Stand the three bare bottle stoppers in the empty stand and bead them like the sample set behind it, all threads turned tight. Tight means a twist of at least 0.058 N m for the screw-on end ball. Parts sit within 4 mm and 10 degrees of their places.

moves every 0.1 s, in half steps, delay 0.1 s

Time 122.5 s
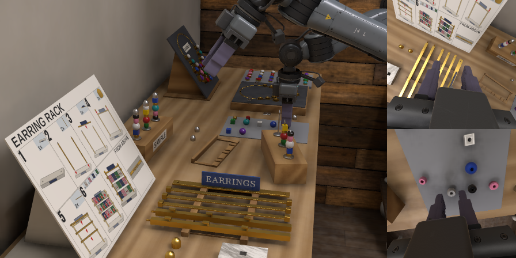C521 R569653666500600500521500598026e650569686 L507582557443582497494499600040e620574561

hold
hold
R498514499
R501530498
R501532498
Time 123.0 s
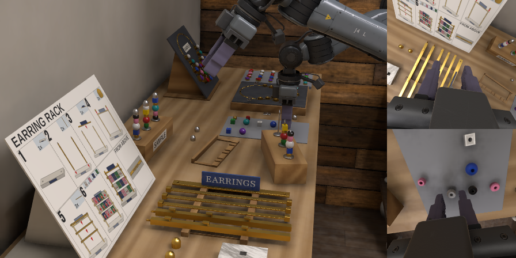C521 R569655666500600500521500598026e650569685 L507582557443582497494499600040e620574561

R500526500
R500516500
hold
hold
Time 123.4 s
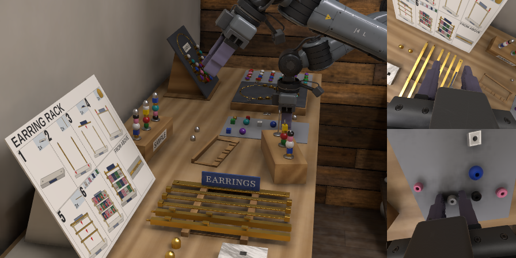C521 R569660665500600500521500598026e649569682 L507582557443582497494499600040e620574561

R500500500500500500484
hold
hold
hold
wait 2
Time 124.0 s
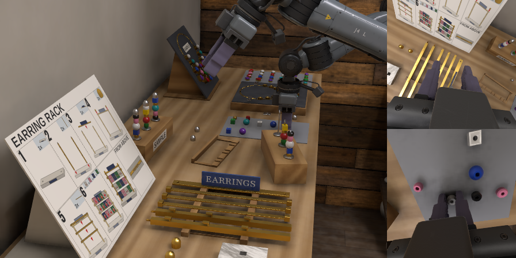C521 R569660665500600500521500598016e649569682 L507582557443582497494499600040e620574561

hold
R500498500500500500494
hold
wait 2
R500476500
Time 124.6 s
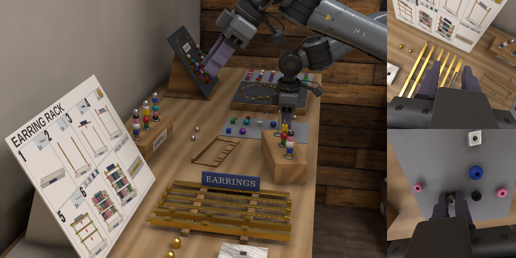C521 R569660665500600500521500598016e649569682 L507582557443582497494499600040e620574561

R499450497500496500500
R495430482500492500500
R490416463500490500500
R488412449498490499500
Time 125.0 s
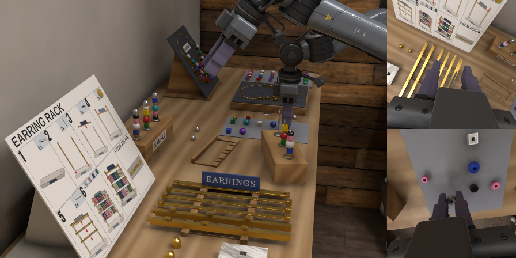C521 R568650664500600500518500598016e649569689 L507582557443582497494499600040e620574561

R489416442498490499500
R488422433500488500500
R487432426501488498500
R485446416499490497500
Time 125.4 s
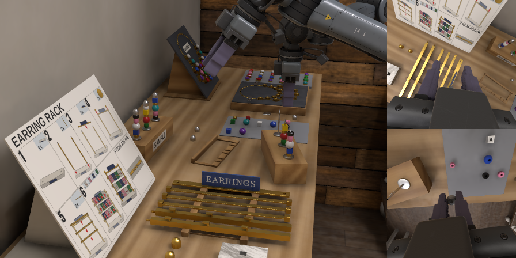C521 R566631651499600500509500600016e633571707 L507582557443582497494499600040e620574561

R483460405498490499500
R481478401500488500500
R479490401500488500500
R481496400498492499500
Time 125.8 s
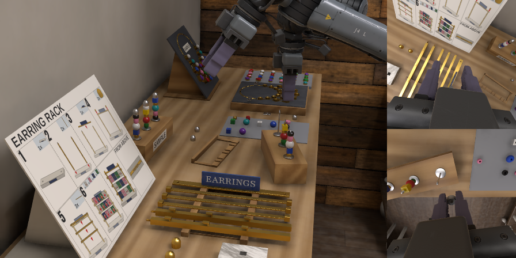C521 R562622631500600501501499600016e615574701 L507582557443582497494500600040e620574561

R483500407498494499500
R486506433
R494510460499498502500
R498508484
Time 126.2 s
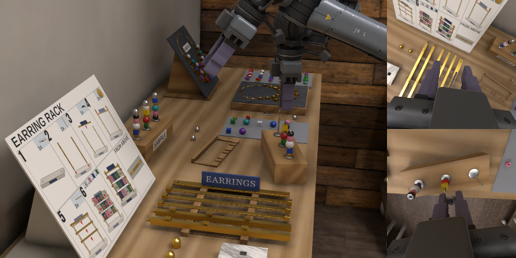C521 R559623611501600500496500600016e607575685 L507582557443582497494500600040e620574561

hold
hold
hold
R500514500
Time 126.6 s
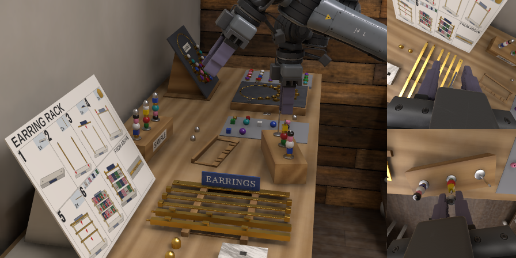C521 R559624609500600500495500600016e607575683 L507582557443582497494499600040e620574561

R502528501
R503526499
R500520500
R500520500
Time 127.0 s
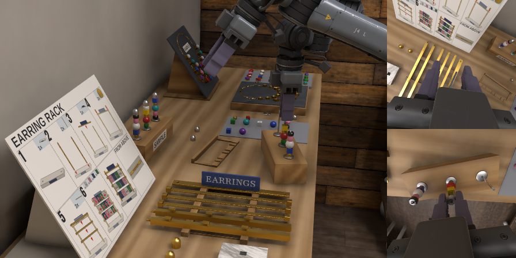C521 R559628609500600500495500600016e609575682 L507582557443582497494499600040e620574561

R500522500500500500510
R500514500500500500509
hold
hold
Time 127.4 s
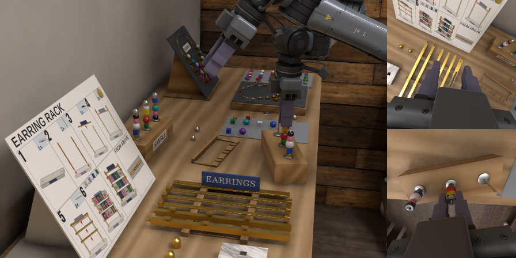C521 R559632609500600500495500600016e611575681 L507582557443582497494499600040e620574561

hold
hold
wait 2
R501478503
R502458510500504500500
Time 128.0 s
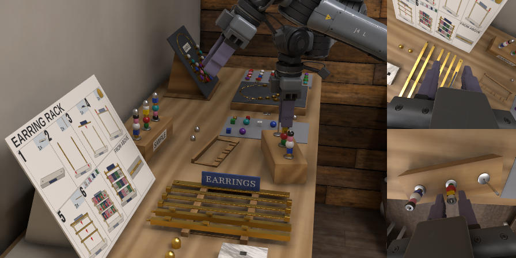C521 R559632609500600500495500600025e611575681 L507582557443582497494499600040e620574561

R506458540500506500500
R512472571500508500500
R517486589501510498500e522498573
R517496593501510498500
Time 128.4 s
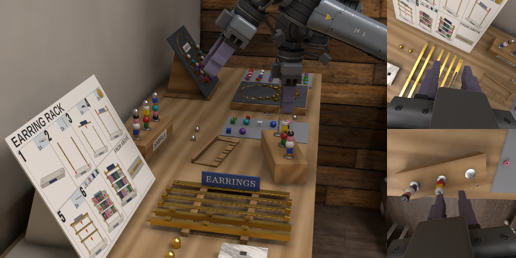C521 R560624618499600500500500600025e610575691 L507582557443582497494499600040e620574561

R519506594500510500500
R518514596500510500500
R517524593500508500500
R515534588502508501500
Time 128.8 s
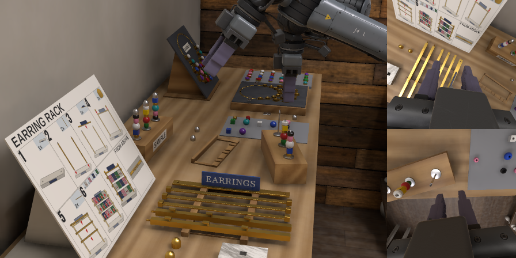C521 R564624639500600499507501600025e621573705 L507582557443582497494499600040e620575561

R516544582502510501500
R513552578500510500500
R513560574500510500500
R514564572502510501500
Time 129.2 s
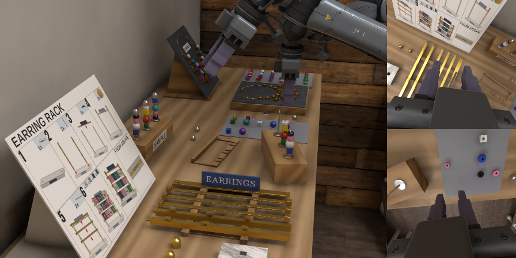C521 R567634658500600499514501599025e641570704 L507582557443582497494499600040e620575561

R511564568502508501500
R510560561
R510552537500502500500
R504540515
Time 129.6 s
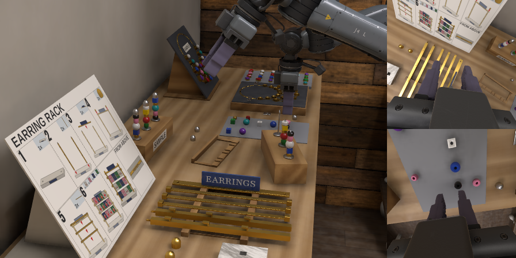C521 R570648674500600500520500598025e654567684 L507582557443582497494499600040e620574561

R498520504
hold
R500500500
hold
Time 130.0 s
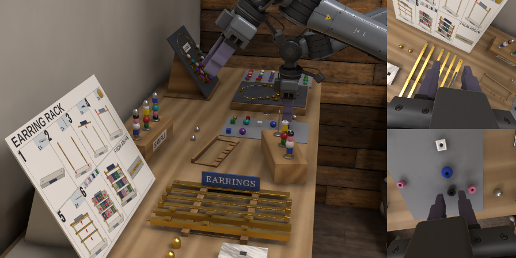C521 R571653676500600500520500598025e654567679 L507582557443582497494499600040e620574561

hold
hold
R498500499
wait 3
R501514498
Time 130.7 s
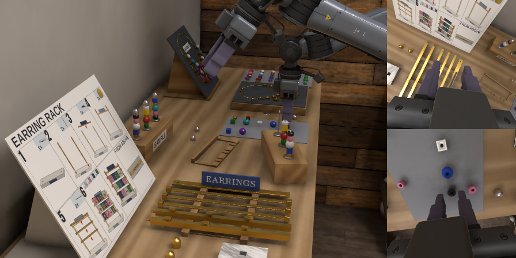C521 R571653676500600500520500598025e654567679 L507582557443582497494499600040e620574561

R499530497
R499532497
R500528500
R502516501
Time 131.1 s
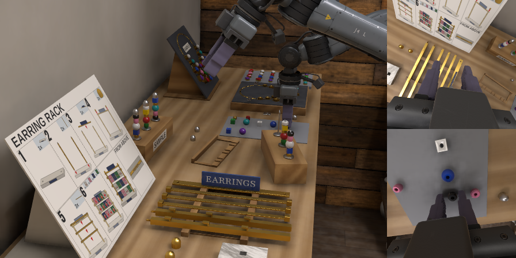C521 R571658675500600499520500598025e653567676 L507582557443582497494499600040e620575561

R500504500
hold
R500500500500502500485
hold
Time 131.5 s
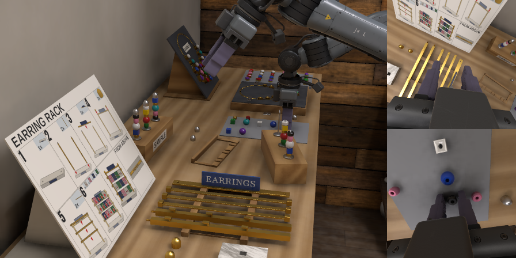C521 R571660675500600500521500598025e652567675 L507582557443582497494499600040e620574561

hold
hold
hold
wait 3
R500474500500496500500
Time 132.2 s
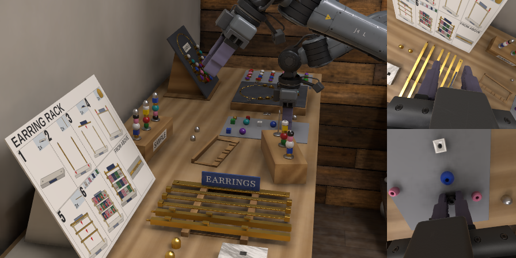C521 R571660675500600500521500598016e652567675 L507582557443582497494499600040e620574561

R498448495500494500500
R490430474500492500500
R481422450500488500500
R478422436500486500500
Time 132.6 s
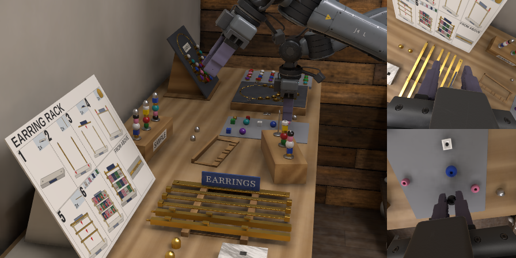C521 R570650673500600500517500599016e654567683 L507582557443582497494499600040e620575561

R479426429500488500500
R480426427498488499500
R479428425499486497500
R477438420501486498500
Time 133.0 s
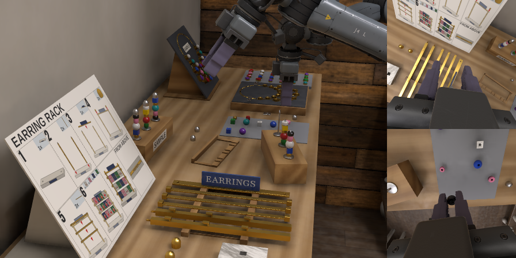C521 R566633658499600500507500600016e639570705 L507582557443582497494499600040e620574561

R473450413500488500500
R472470406498490499500
R474488407498492499500
R478502431500494500500
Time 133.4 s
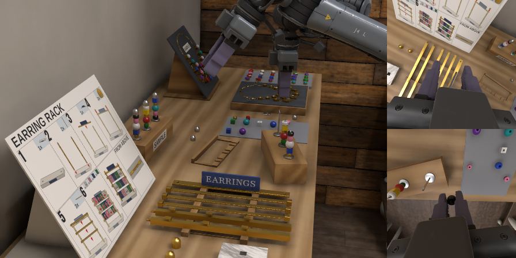C521 R560622639500600500498500600016e618573704 L507582557443582497494500600040e620574561

R486510459
R495510482
hold
R500500500
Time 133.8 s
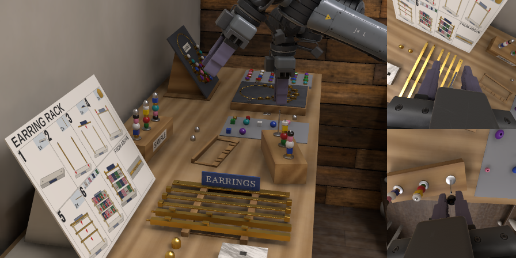C521 R557624628500600500495500600016e613575696 L507582557443582497494500600040e620574561

hold
R500502500
R500514500
R500526500
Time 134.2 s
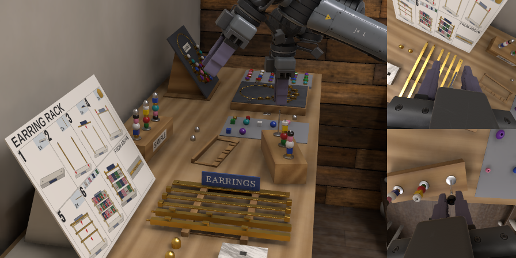C521 R557624628500600500495500600016e613575696 L507582557443582497494499600040e620574561

R501526498
R501522498
R498536499
R500552500
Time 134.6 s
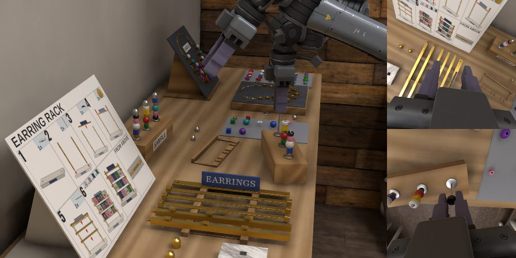C521 R557630628500600500495500600016e615575693 L507582557443582497494499600040e620574561

R500556500
R500550500
R500542500
R500534500500500500510
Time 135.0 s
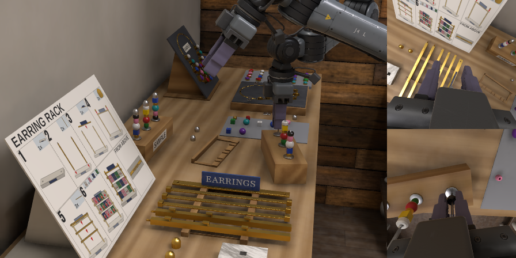C521 R557642628500600500495500600016e620575688 L507582557443582497494499600040e620574561

R500518500500500500509
hold
hold
hold
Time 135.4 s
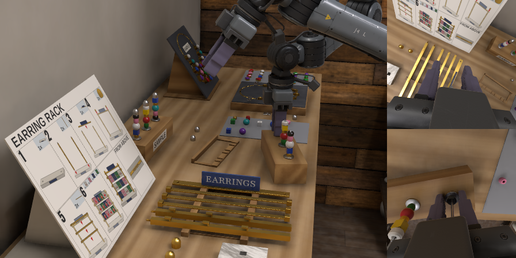C521 R557645628500600500495500600026e622575685 L507582557443582497494499600040e620574561

hold
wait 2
R500476500500502500500
R500448500500504500500
R497424501499508502500
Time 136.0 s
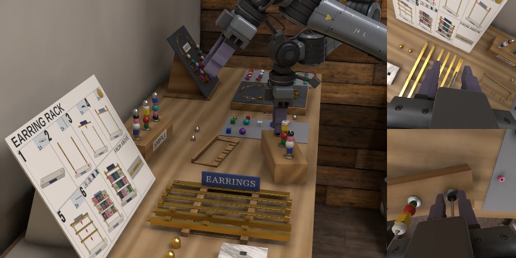C521 R557642628500600500496500600025e621575687 L507582557443582497494499600040e620575561

R499414506500512500500
R500428535501514498500
R501454566500514500500e499492556
R502494584500514500500e532492545
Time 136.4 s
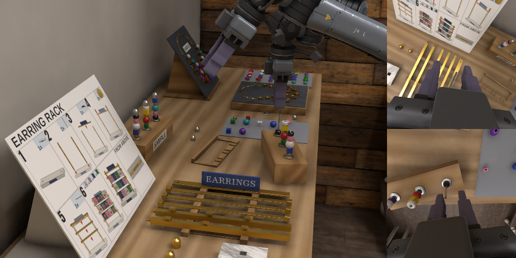C521 R557625633500600500505500600025e615575697 L506582557443582497494499600040e620574561

R501530586501514498500e560496518
R500562568500512500500e572500482
R499582550500512500500
R500592539500510500500
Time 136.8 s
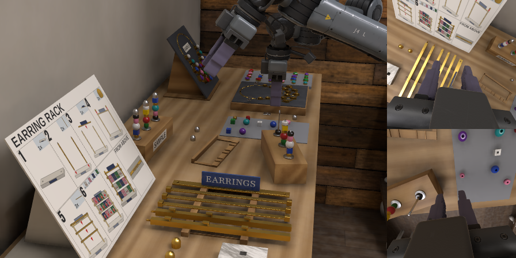C521 R557634650500600500515500599025e626574700 L507582557443582497494499600040e620575561

R501590531502508501500
R503572519
R500548509
R499524502500502500500
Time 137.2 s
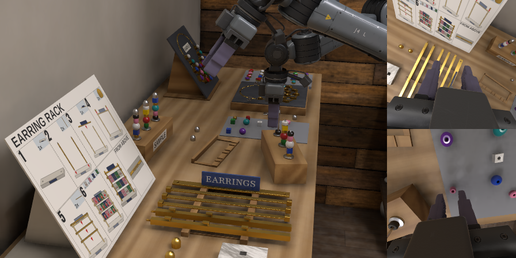C521 R557651656500600500520500598025e636573685 L507582557443582497494499600040e620575561

hold
R500500500499500502500
hold
hold
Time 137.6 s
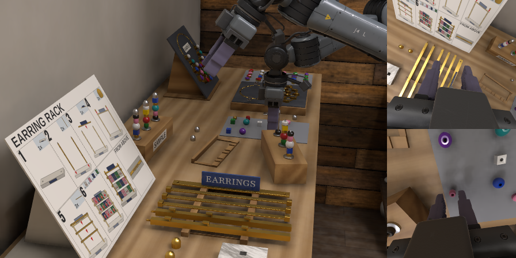C521 R558653656500600500521500598025e637573683 L507582557443582497494499600040e620575561

R498514499
R500528500
R503532499
R502528501
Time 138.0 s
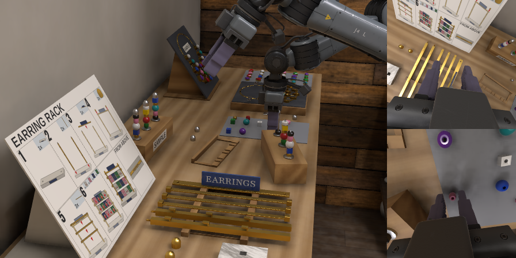C521 R558657656500600500521500598025e637573680 L507582557443582497494499600040e620575561

hold
R499504502
R500500500
R501500498500500500484
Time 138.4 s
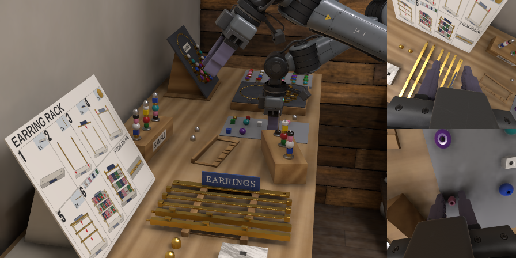C521 R558660656500600500521500598025e637573678 L507582557443582497494499600040e620575561

hold
hold
hold
hold
hold
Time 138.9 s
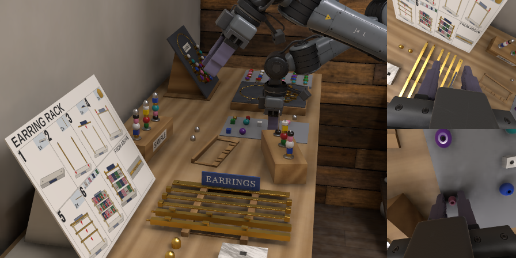C521 R558660656500600500521500598016e637573678 L507582557443582497494499600040e620575561

hold
hold
R500500500500500500496
R500500500500500500504
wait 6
R500474500500498500500
R501446498500494500500
R499424493501488498500
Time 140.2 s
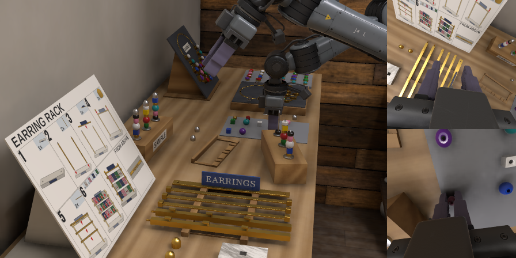C521 R558657656500600500520501598013e638573680 L507582557443582497494500600040e620575561

R497408481501484498500
R498400475500484500500
R500402470500484500500
R501410454499484497500
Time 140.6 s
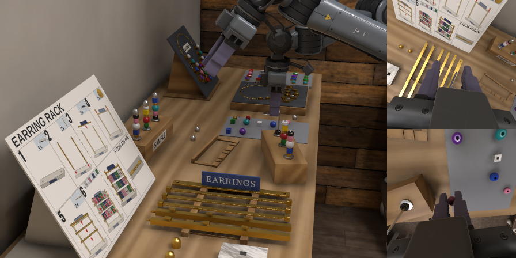C521 R557638652499600500510500600013e632574696 L507582557443582497494499600040e620575561

R497424437499484497500
R497454418500486500500
R498482411500490500500
R499502429498494499500
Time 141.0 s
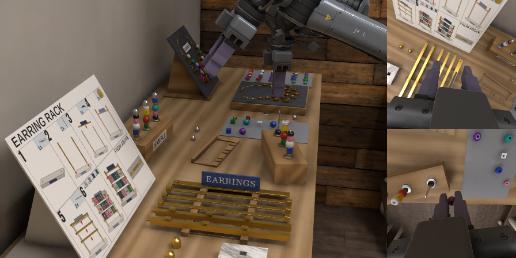C521 R557622639500600500498500600013e616574703 L507582557443582497494499600040e620575561

R500510456
R499508482
hold
R500500500
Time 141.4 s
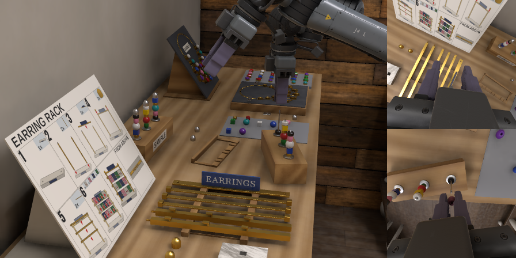C521 R557623628500600500495500600013e612575696 L507582557443582497494500600040e620575561

hold
hold
hold
R500514500
